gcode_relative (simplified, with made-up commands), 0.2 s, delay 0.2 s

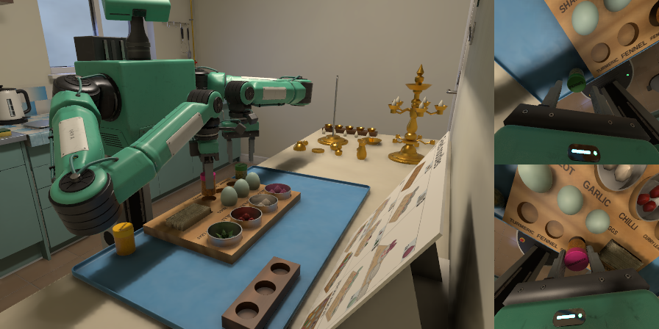R 391 -111 78, 0 0 -100, 70 -71 0, 40. L 372 89 85, 0 0 -100, -71 -71 0, 57. Camera 908 -772 401, -49 82 -32, 86 51 -1

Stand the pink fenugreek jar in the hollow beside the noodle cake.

T1 G91 G1 X-0.4 Y0.0 Z-0.4 A0.0 B0.0 C0.0 S35.4
